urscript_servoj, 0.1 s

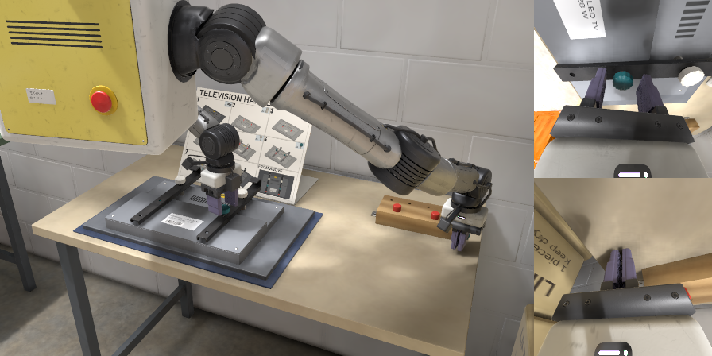R joints 13 53 -15 46 62 -66 -8, 362 -698 828, 0 -1 -100, 36 93 -1, 4. L joints 72 -7 -123 96 67 -63 -1, 293 -112 903, 0 0 -100, 91 -42 0, 48. Torso joints 503. Base. Camera -749 -486 1531, 87 22 -45, 24 -97 -1
servoj([0.2267, 0.9335, -0.2703, 0.7982, 1.0862, -1.1574, -0.1371]) # right
rq_move(244) # right
servoj([1.2606, -0.1298, -2.1421, 1.6801, 1.1656, -1.1063, -0.0125]) # left
rq_move(123) # left
set_torso([0.503])
set_base([0.000, 0.000, 0.0000])

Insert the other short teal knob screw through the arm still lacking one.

servoj([0.1294, 1.0217, -0.2212, 0.9898, 1.1274, -1.2298, -0.0353]) # right
rq_move(255) # right
servoj([1.3252, -0.1099, -2.0833, 1.7680, 1.2125, -1.1636, 0.0325]) # left
set_base([0.000, 0.000, -0.0003])
